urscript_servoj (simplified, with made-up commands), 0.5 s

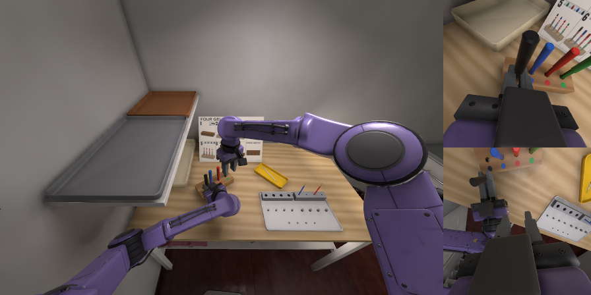R joints 125 -1 46 73 -17 -80 32, 545 3 1015, 0 0 -100, 63 -78 0, 31. L joints 38 16 113 94 -67 131 -136, 555 109 871, 69 52 -50, 60 -80 0, 11. Torso joints 767. Base. Camera 134 6 1492, 76 5 -65, 7 -100 0
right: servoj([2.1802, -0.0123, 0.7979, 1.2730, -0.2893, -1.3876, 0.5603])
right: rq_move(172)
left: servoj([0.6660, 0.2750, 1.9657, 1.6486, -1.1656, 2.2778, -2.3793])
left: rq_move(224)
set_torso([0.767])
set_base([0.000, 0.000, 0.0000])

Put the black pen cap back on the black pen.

right: servoj([2.1815, -0.0116, 0.7983, 1.2737, -0.2887, -1.3883, 0.5606])
left: servoj([0.6706, 0.2951, 2.0408, 1.5698, -1.0434, 2.0909, -2.3064])
left: rq_move(254)
set_base([0.000, 0.000, 0.0005])
